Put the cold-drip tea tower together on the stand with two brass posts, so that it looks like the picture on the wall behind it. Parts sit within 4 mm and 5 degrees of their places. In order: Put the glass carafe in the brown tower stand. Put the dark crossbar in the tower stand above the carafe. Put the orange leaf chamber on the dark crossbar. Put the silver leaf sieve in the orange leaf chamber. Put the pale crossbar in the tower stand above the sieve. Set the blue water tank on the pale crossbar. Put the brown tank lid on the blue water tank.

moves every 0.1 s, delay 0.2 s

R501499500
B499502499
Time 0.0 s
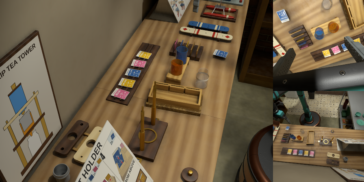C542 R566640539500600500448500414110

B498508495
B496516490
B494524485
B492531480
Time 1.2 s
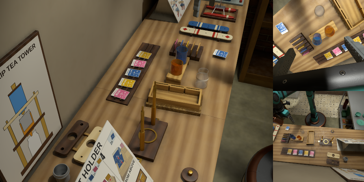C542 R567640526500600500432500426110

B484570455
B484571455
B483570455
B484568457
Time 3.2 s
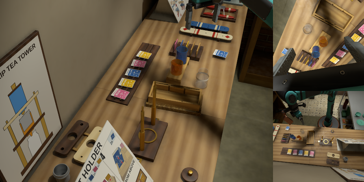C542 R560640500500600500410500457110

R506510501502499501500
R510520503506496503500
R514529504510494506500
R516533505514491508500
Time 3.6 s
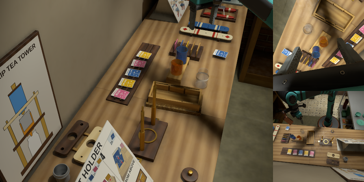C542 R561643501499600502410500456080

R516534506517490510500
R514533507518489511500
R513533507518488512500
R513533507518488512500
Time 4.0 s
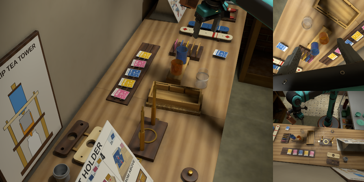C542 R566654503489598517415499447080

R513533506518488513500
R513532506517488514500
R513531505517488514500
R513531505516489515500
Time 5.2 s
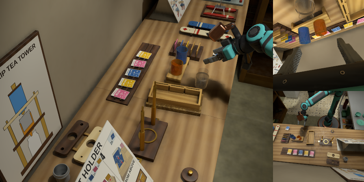C542 R578686508434560545444499417080

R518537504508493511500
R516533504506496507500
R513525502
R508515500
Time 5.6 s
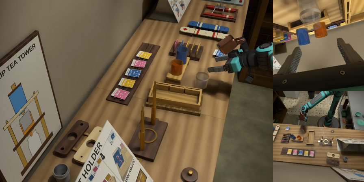C542 R582696509424548544450500414080

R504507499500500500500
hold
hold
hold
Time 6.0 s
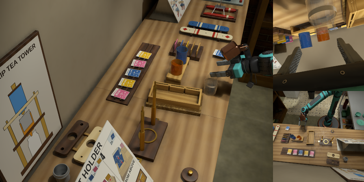C542 R584700510423547544450500413080

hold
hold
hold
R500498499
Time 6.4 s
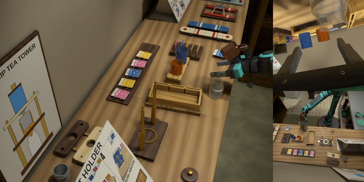C542 R584700510424547544450500413080

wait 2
R503498494
R507498489
R515498479
R523498470
R528499462
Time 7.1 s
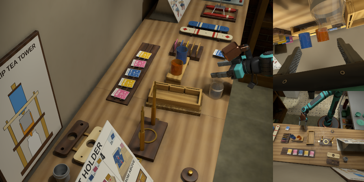C542 R586700507424547544450500413080

R527504460
R512516474500500500500
R494529490
R479538506
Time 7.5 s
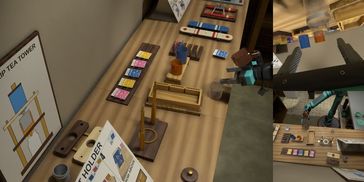C542 R594701496423547544450500413080

R472539513
R474534513
R478528511
R484520507
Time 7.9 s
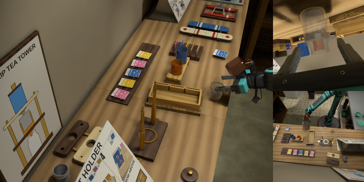C542 R587713499424547544450500413080

R488514505
R493508502
hold
hold
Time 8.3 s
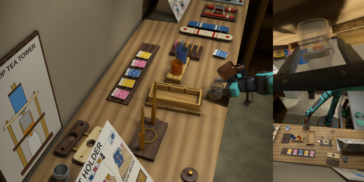C542 R582719501423547544450500413080

R500499500500500500471
hold
hold
R500499499
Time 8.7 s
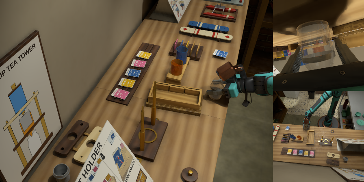C542 R582719501423547544450500413057

hold
R500499499500500500491
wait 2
R500493499
R500485498
R497472491
R494463481501499500500
R489460464501497500500
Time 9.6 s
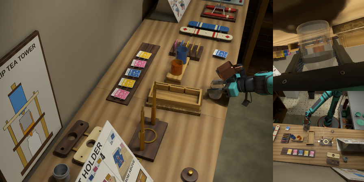C542 R582717501423547544450500413057

R485462450501496500500
R482468439500495501500
R480474434500494501500
R478479432500494501500
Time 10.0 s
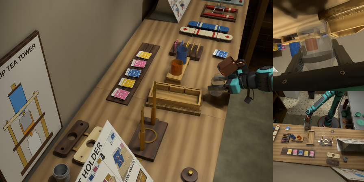C542 R578706490422547542452500412057

R475482432500493500500
R471486433500493500500
R467489434500493500500
R462494437499493500500
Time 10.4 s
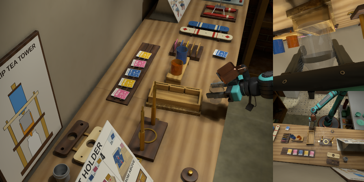C542 R570699470420546538458501409057

R457497440499493501500
R451502445499493501500
R446507450500493501500
R441511456500493500500
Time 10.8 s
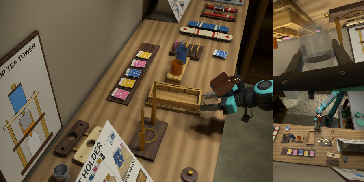C542 R558697451418547532464500407057

R438513461500493500500
R435515468500493500500
R433516474500494501500
R431517484
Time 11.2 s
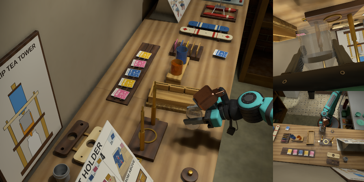C542 R540701437416547527470501405057

R431518494
R435518504
R441516511500499500500
R454513512
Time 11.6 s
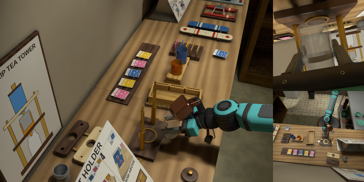C542 R518706433414546523474500403057

R468508510
R482504506
hold
hold
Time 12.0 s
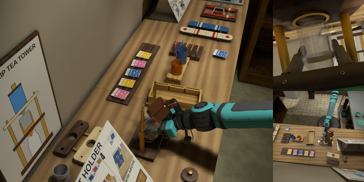C542 R504710436414546522475500403057

R500499500
hold
hold
hold
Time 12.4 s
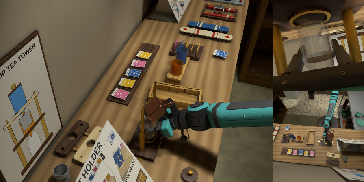C542 R503711437414546522475500403057

hold
R501498500
hold
R502498500
hold
hold
R501499500
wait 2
R501501500499500500500
R501504500499500499500
R501506500
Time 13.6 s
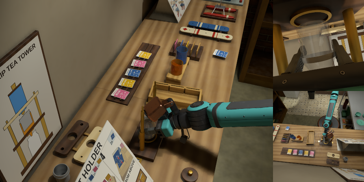C542 R503711437414546522475500403057

R501507499
R501507499
R501506499
R501504499
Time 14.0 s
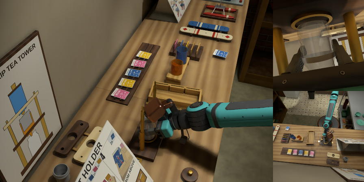C542 R503713437415547522475500403057

hold
hold
hold
hold
